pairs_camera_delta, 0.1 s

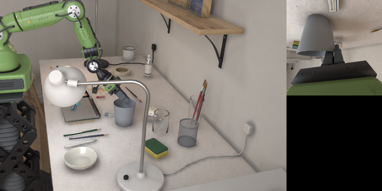R -78 22 1481, 66 71 26, 2 -35 94, 9. Camera 764, 6 -90 -43

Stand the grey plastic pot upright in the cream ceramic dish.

position x=+1 y=-10 z=-4 rotation rx=+0.0 ry=+0.0 rz=+0.1 grip=-3
